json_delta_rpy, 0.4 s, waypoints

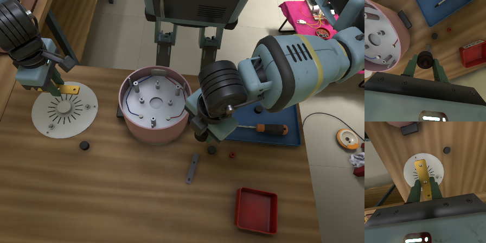R 411 -343 177, 0 0 -100, 100 2 0, 23. L 501 45 181, 0 0 -100, 70 72 0, 39. Base. Camera 718 -31 730, -40 4 -92, -7 100 7

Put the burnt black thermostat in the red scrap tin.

{"right": {"position": {"x": 0.4, "y": 0.1, "z": 0.1}, "grip": 0.17}, "left": {"position": {"x": 97.5, "y": 111.3, "z": 0.3}, "rotation": {"roll": 0.1, "pitch": -0.3, "yaw": 0.0}, "grip": 0.30}, "base": {"forward": 0.0, "left": -0.2, "turn_left": 0.0}}
